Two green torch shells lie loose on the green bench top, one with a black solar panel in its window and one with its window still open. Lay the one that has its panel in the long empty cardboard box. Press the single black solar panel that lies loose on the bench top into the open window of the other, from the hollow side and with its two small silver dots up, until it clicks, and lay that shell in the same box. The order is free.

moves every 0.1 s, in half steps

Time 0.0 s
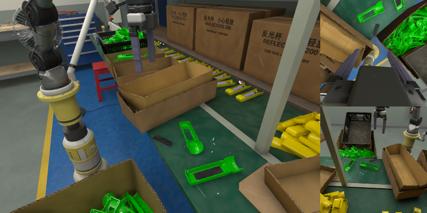C532 R485546384500600500464500407080e421471416

R500500500500500500484
R506510494501498498500
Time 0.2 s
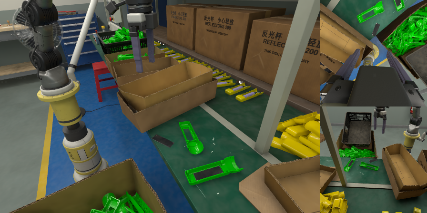C532 R485546384500600500464500407069e421471416

R516524480501492496500
R527542467500488494500
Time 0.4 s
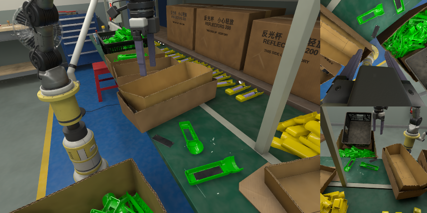C532 R487549381502600501468501405064e422473414

R535556455502484490500
R541564447500482487500
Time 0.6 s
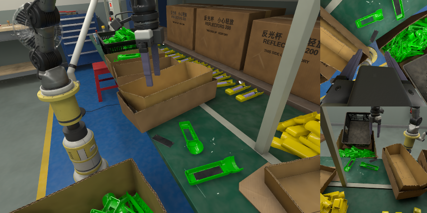C532 R492556376506600502474503404064e425476411

R545568442500480487500
R546570442500480487500
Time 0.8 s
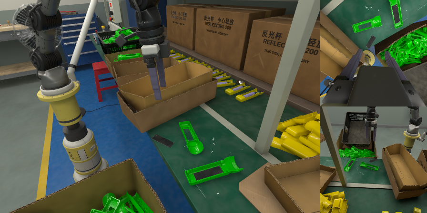C532 R497564369510599503481504402064e429481406

R546572442499480485500
R546572442499480485500
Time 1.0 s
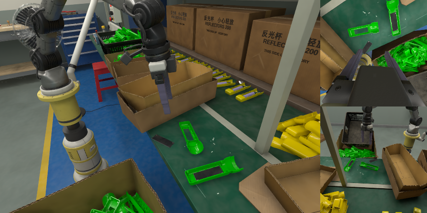C532 R502572363515599503489505401064e433487401

R545570442498480487500
R546570444497478486500
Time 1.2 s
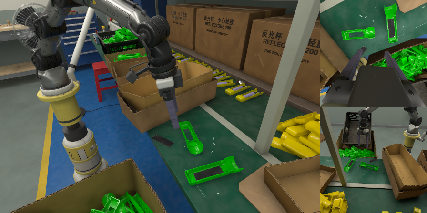C532 R507579357520598504498505400064e437494395

R546570442497480486500
R546572444497480486500
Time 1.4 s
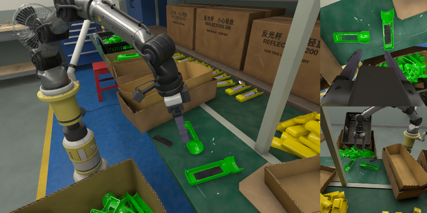C532 R512587350524597505506504400064e440502390

R544572444495480485500
R543568445495482485500
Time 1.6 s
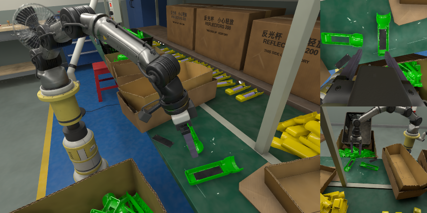C532 R517595344529596506514502401064e443512385

R539562450497484486500
R531550460498486489500
